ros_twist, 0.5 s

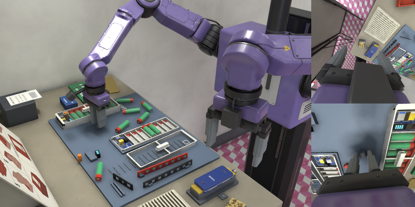R 542 -320 838, 0 0 -100, 12 -99 0, 27. L 522 256 1067, 0 0 -100, 27 -96 0, 94. Base. Camera 990 600 1505, -52 -68 -51, -80 61 0

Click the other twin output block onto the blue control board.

right_twist: {linear: {x: 0.000, y: 0.000, z: -0.005}, angular: {x: 0.00, y: 0.00, z: 0.00}}
right_gripper: {position: 0.000}
left_twist: {linear: {x: 0.000, y: 0.000, z: 0.000}, angular: {x: 0.00, y: 0.00, z: 0.00}}
left_gripper: {position: 0.094}
cmd_vel: {linear: {x: 0.000, y: 0.000}, angular: {z: 0.000}}
